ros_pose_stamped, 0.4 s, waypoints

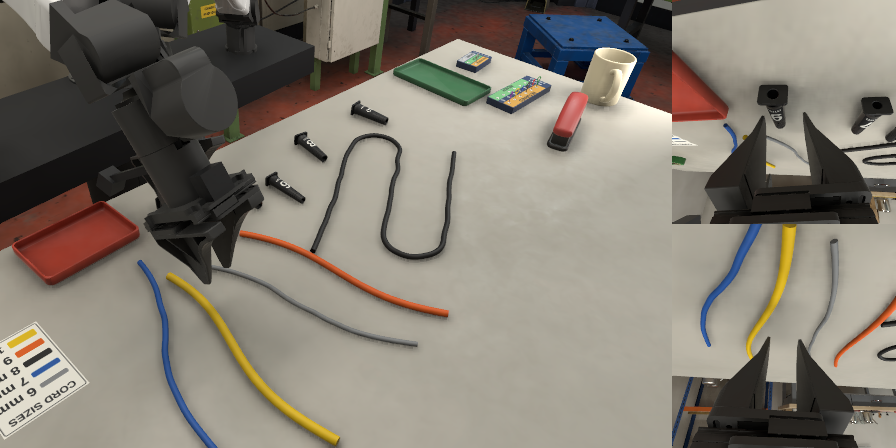R 566 -247 65, 53 6 -85, -6 100 4, 28. L 396 -160 30, 49 -17 -85, 16 98 -10, 39. Camera 914 -521 497, -43 63 -64, 79 61 6
right_pose: {position: {x: 0.5665, y: -0.2475, z: 0.0651}, orientation: {x: -0.022, y: 0.961, z: 0.025, w: 0.275}}
right_gripper: {position: 0.0284}
left_pose: {position: {x: 0.3963, y: -0.1604, z: 0.0296}, orientation: {x: 0.065, y: 0.961, z: -0.072, w: 0.260}}
left_gripper: {position: 0.0390}

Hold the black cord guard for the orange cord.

left_pose: {position: {x: 0.3933, y: -0.1660, z: 0.0158}, orientation: {x: 0.070, y: 0.954, z: -0.074, w: 0.281}}
left_gripper: {position: 0.0325}
